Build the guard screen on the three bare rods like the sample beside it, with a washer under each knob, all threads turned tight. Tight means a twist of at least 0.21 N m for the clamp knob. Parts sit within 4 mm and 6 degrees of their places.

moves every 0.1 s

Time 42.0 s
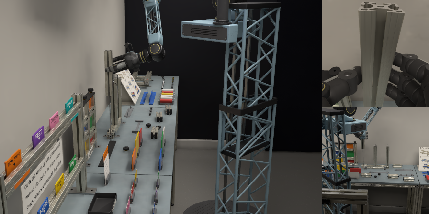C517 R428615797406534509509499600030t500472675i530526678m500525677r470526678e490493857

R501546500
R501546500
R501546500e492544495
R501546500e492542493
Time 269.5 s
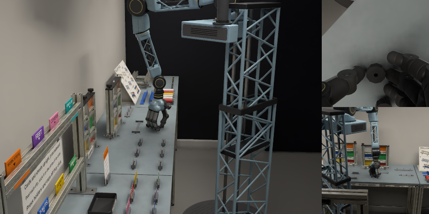C517 R495709836500600500425500434030t500472676i530525678m500525678r470525678e469528825

R501500500500501500500t500501500i500499500m500499500r500499500
Rt500503499i500500499m500498499r500499499
Rt500506497i500499499m500496498r500499499
Rt500509497i500497499m500494498r500497499
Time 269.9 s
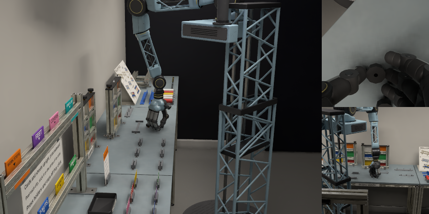C517 R495709836500600500425500434027t500475675i530522677m500525678r470522677e469528826

R500498500i500496499m500493498r500496499
R500489500m500492498
R498477500501498499500m500491498
R489462500503492497500
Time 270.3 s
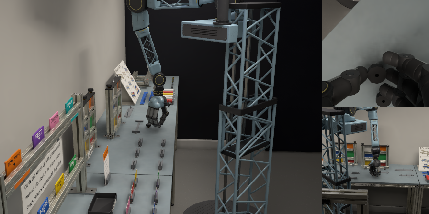C517 R494703836501600501426502432026t500476675i530520677m500526679r470519677e468523824

R480451498504485493500i500499500r500499500
R471447496505477490500m500490497
R466447497505471489500
R464447497504467489500
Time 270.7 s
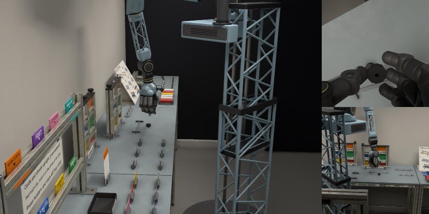C517 R482680834512599510456514412026t500476675i530519677m500525679r470518677e465501811

R463447497503465488500
R463447497501464489500
R463447498498463490500
R463448498496463491500
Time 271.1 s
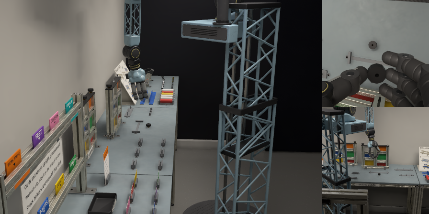C517 R467658833518597519510517402026t500476675i530519676m500525679r470518677e472479814

R464449499494463492500
R464451499492464495500
R464454499491465497500
R462459499490466500500
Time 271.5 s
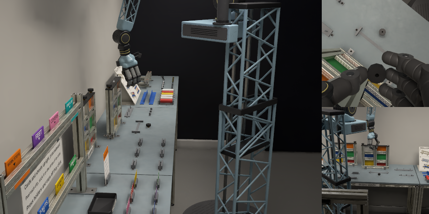C517 R452638832515597517559505419026t500476675i530519677m500525679r470518677e484465829

R459464500488468502500
R454472501487469504500
R450481502487471506500
R456492501490478506500
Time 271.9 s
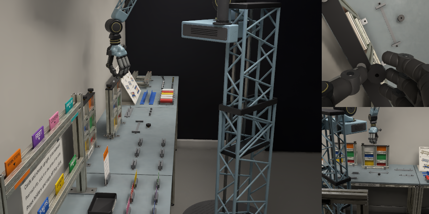C517 R432627831504600504588499452026t500476675i530519676m500525679r470518677e495464847

R468500501493486505500
R482503500496493503500
hold
hold
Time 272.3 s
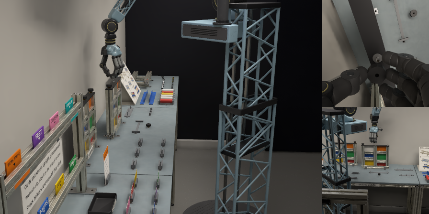C517 R426628831501600500592499460026t500476675i530519676m500525679r470518677e496470853

hold
R502503504499500499500
R504505508497500497500
R504507507497500497500
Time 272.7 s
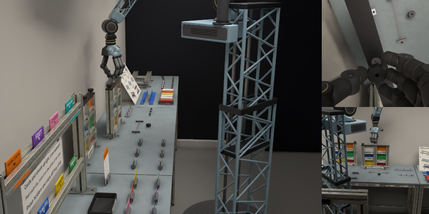C517 R427629833503600498592496460026t500476675i530519676m500525679r470518677e498472855

R502507504499500498500
R501508500500500499500
R500507499
R500507501
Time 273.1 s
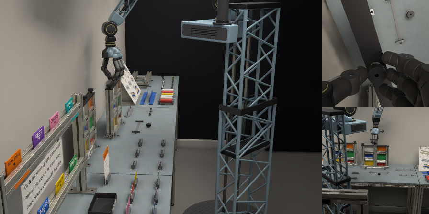C517 R427633833505600497592495460026t500476675i530519676m500525679r470518677e497475857

R500506501
hold
R500501499t500505499m500489496
R500501500
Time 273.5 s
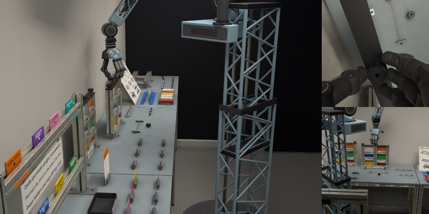C517 R427634834504600497592495460025t500477675i530519676m500525678r470518677e496477857

hold
R500501500500503500500m500489497
R500501500501519500500
R501501500502536500500
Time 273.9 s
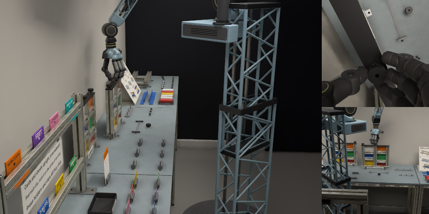C517 R427634834504600497583495444025t500477675i530519676m500525678r470518677e496476855

R501500500503544501500
R501500500503547501500
R501501500503548501500
R501501500502549502500
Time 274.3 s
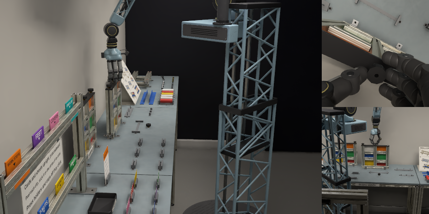C517 R428634834501600499528499404025t500476675i530519676m500525678r470518677e491469845

R501501499502550502500
R501500499501551501500
R501501499501551500500
R501501499500551500500
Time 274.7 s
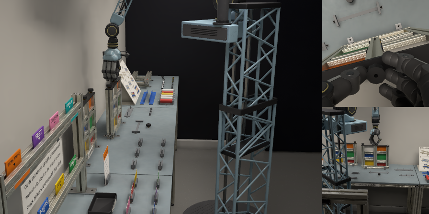C517 R428634834500600500454500411025t500475675i530519676m500524678r470518677e486465834

R501500498500552500500
R501501498500552500500
R501501498500552500500
R501500497500552500500t500508498i500499500r500499500
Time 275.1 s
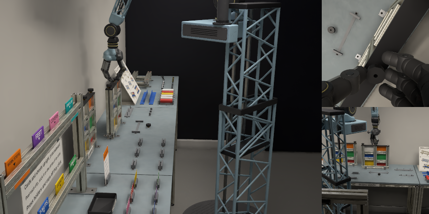C517 R428634834499600500405499469025t500475675i530519676m500524678r470518677e483463824

R501501497500551499500
R500501497500551499500
R500501497500552500500
R500501496500552500500
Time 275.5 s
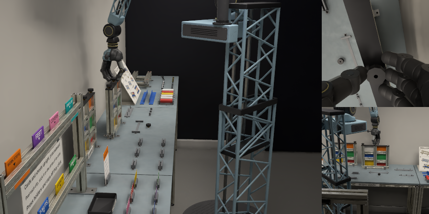C517 R428634834500600500410500544025t500476676i530518676m500524678r470517677e479463814

R499501496500551500500
R499501496500551500500
R499501497500552500500
R499501497500552499500
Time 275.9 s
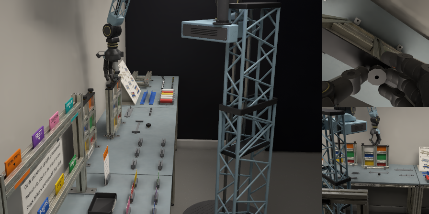C517 R428634834499600500467500594025t500477675i530518676m500525678r470517677e475464804

R499501497500551499500
R499501497500551500500
R499501497500552500500t500505498m500488497e492509471
R499501497499552500500
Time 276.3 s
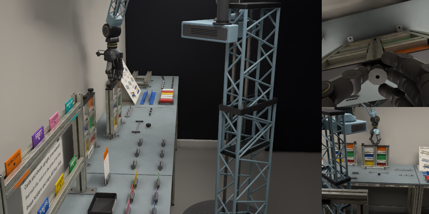C517 R428634834500600500542500591025t500478675i530518676m500526678r470517677e472467792

R499501497499551500500
R499501497500550500500t500504499
R499501497500549500500m500486496
R500501497500548500500m500487497e493514473
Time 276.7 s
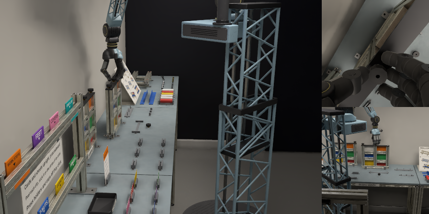C517 R427634834499600501592500539025t500478675i530518676m500526678r470517677e470471781

R500501497499545499500t500503499m500491498
R499501496499536500500t500501500m500498500
R499502496500525500500t500499500m500501500
R500501497500513500500i500501500r500501500
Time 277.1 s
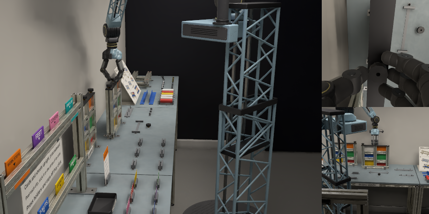C517 R427634834500600500600500492028t500478675i530518676m500529679r470517677e468475773

R500501498t500499500i500502500m500500499r500502500
Rt500498500m500500499
Rt500496500i500504500m500503500r500504500
Rt500493500i500508501m500505500r500509501
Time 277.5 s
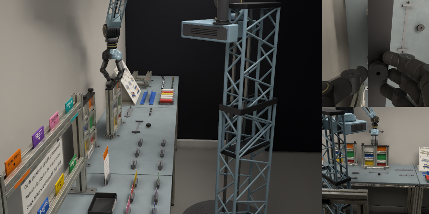C517 R427634833500600500600500491032t500475676i530521677m500530679r470520677e468475773

Rt500493500i500508501r500509501
Ri500506501m500501499r500507501
Ri500504501m500498500r500504501
R501500501500488500500m500497500
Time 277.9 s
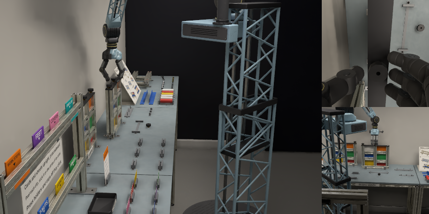C517 R427634833500600500600500493040t500469676i530528678m500532678r470528678e468475773

R501500501500470500500t500499500m500497500
R501499502499458500500r500501500
R502499502499453500500
R502500502500451500500e505490522
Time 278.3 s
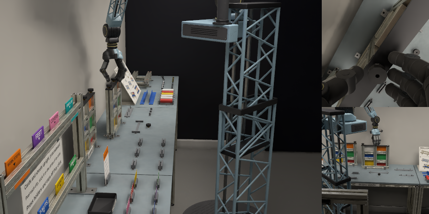C517 R428634834500600500585500552038t500469676i530529678m500530678r470529678e469471781

R501500501500451501500
R501499500500450500500
R501499501500450500500
R501499501499450500500
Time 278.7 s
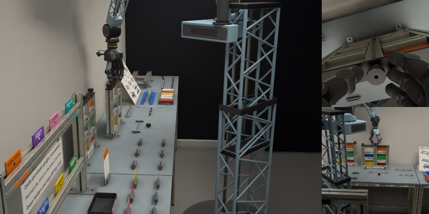C517 R428634834500600500527500596038t500469676i530529678m500530678r470529678e472467791

R501499500499449500500
R500500501500449500500
R500500501500450500500
R500500500499450500500
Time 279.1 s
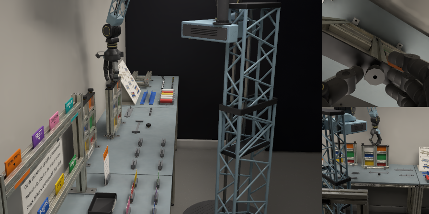C517 R428634834500600501453500588038t500469676i530529678m500530678r470529678e475464802

R500499500499450500500
R501499501499450500500
R501500500500450500500
R500500500500450500500
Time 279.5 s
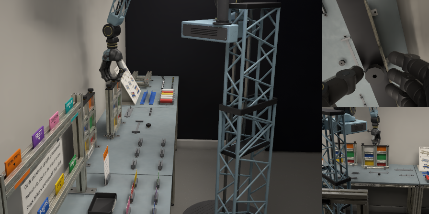C517 R428634834500600501405500532038t500469676i530529678m500530678r470529678e478463812

R500500500499450500500
R501500501499450500500
R501500501500450500500
R500500500500450500500
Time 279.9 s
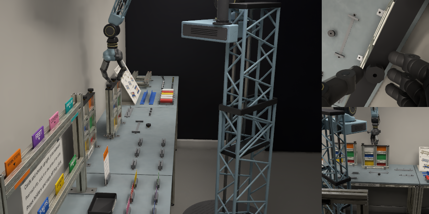C517 R428634834500600500409500459038t500469676i530529678m500530678r470529678e482463822

R500500499500450500500
R501500500499450500500
R501500501499450500500
R501500501500450500500e509505521
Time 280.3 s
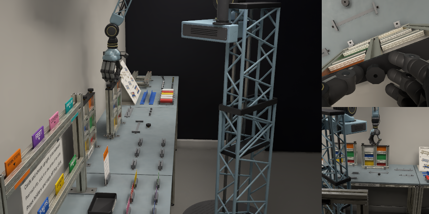C517 R428634834500600500462500408038t500469676i530529678m500530678r470529678e486465833

R500499500500450500500
R500499499500450500500
R501500501500450500500
R501501501500450499500
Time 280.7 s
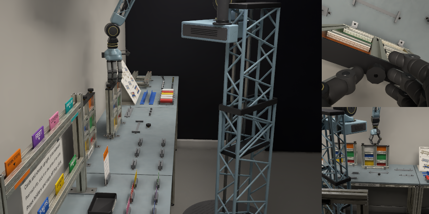C517 R428634834500600500535500406038t500469676i530529678m500530678r470529678e490467842

R500500500500450499500
R499499500499454500500t500502500i500497500m500497500r500497500
R499500501499466500500t500506500i500494500m500493500r500494500
R499500502500480500500t500509500i500491500m500490500r500491500
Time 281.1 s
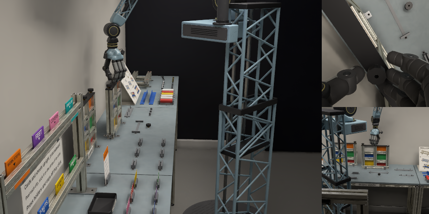C517 R428634834500600500581500442032t500472676i530525678m500527679r470526678e494472851

R499500501500492500500t500510500i500495500m500495500r500495500
R499500500t500504500i500495500m500500499r500495500
Rt500500499i500499500m500496499r500499500
Rt500503498i500498499m500493498r500498499
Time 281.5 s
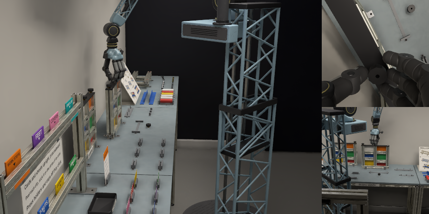C517 R427634834500600500583500445028t500476675i530520678m500528679r470521678e495473852

R500500500500508500500t500506498i500497499m500490498r500497499
R500500500500527500500t500508498i500497499r500497499
R500500501500543501500
R500500500501549501500t500508497i500498499r500498499
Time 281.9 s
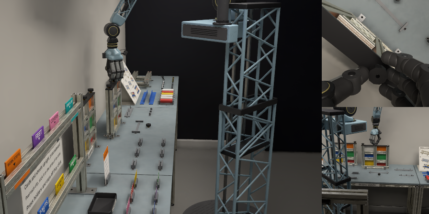C517 R428634835500600500552500414025t500478675i530517677m500527679r470518677e493470848

R501500499501550500500i500498499m500489497r500498499
R501500499500551500500t500507498
R501500499500551500500r500499500
R501500499500550500500
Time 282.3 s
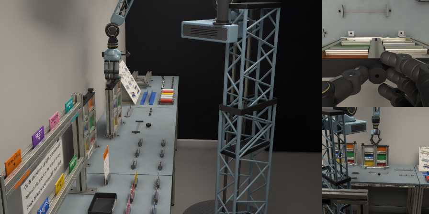C517 R428634835500600500479500402025t500478675i530516676m500526679r470516676e488466838

R500500499500550500500
R500500498501550500500
R500500498501550500500
R500500498500550500500
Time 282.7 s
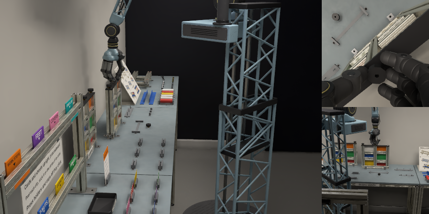C517 R428634834500600500418500442025t500477676i530516676m500526679r470516676e484464828

R500500498500550500500
R500500498500550500500
R499500498500551500500e489499472
R499500498500551500500
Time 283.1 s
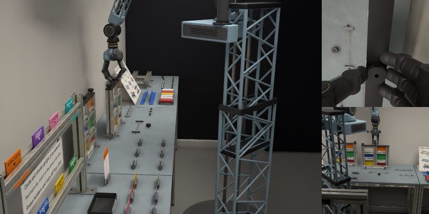C517 R429634834500600500401500514025t500477676i530516676m500525679r470516676e480463818

R499500498501550500500
R499500498501550500500
R499500498500550500500
R499500498500550500500
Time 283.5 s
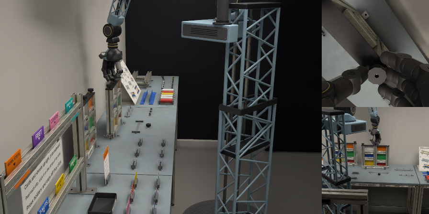C517 R428634834500600500437500578025t500477676i530516676m500526679r470516676e477463807

R498500499500550500500
R498500499500550500500
R498500499500550500500
R498500499500550500500
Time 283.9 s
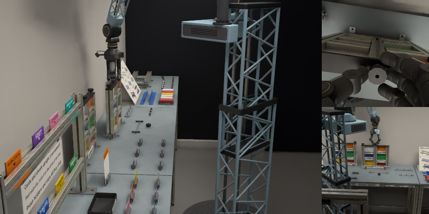C517 R428634834500600500507500600025t500478675i530516676m500526679r470516676e473465797

R499500499501550500500
R499500500500550499500
R499501500500550499500
R499501500500550500500
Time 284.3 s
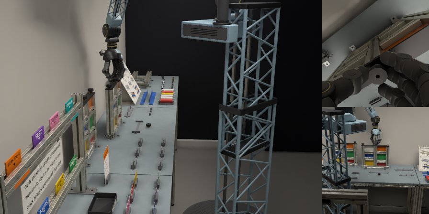C517 R427634834500600500573500569025t500479675i530516676m500527679r470516676e470469787

R500500500501550500500
R500500500500549500500
R500500500500545500500t500505498m500492498e495513476
R501500500500536500500t500501500m500498500
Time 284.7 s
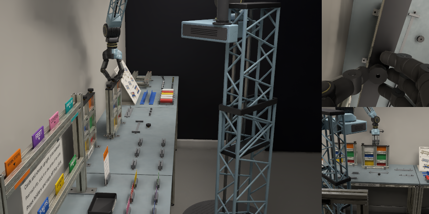C517 R427634835500600500600500507025t500479675i530516676m500527679r470516676e468474777

R501500499500525499500t500499500i500501500m500501500
R500501499500512499500r500501500
R500501500500503500500t500499500i500502500m500501500r500502500
Rt500499500i500502500m500501500
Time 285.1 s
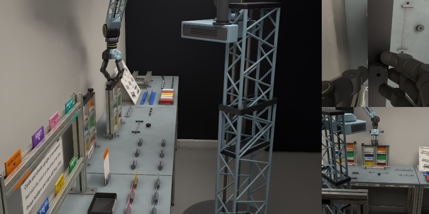C517 R427634834500600500600500490029t500478675i530517676m500529679r470517676e468476773

Rt500496500i500504500m500503500r500505500
Rt500492500i500509501m500506499r500510501
Rt500492500i500510501m500503499r500510501
Ri500508501m500500499
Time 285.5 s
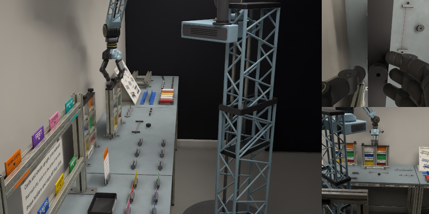C517 R427634834500600500600500491039t500471676i530526677m500533679r470526677e468476773

Rm500498499r500504501
R501500500500490500500i500502501m500497500
R501500500500472500500m500497500
R501499501500458500500
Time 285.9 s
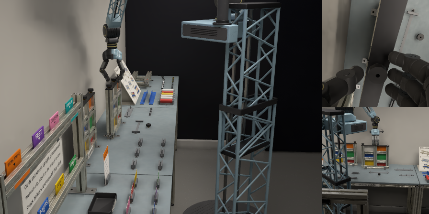C517 R427635834500600500598500518038t500469676i530529678m500530678r470529678e468475776

R501499501500453500500
R502499501500452500500
R502500500499451500500
R501499500499450500500e506489525
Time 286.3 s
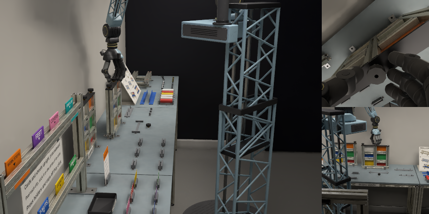C517 R428634834500600500562500578038t500469676i530529678m500530678r470529678e470469786

R501500501499450501500
R500499500500449501500
R500499500500449500500
R500500500500450500500
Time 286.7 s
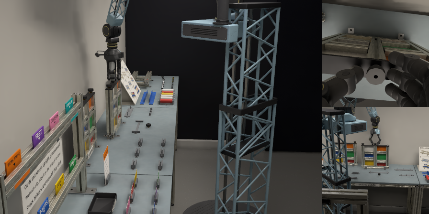C517 R428634834500600501491499600038t500469676i530529678m500530678r470529678e473465796

R500500500499450500500
R501499500499450500500
R501499501500450500500
R500500500500450500500
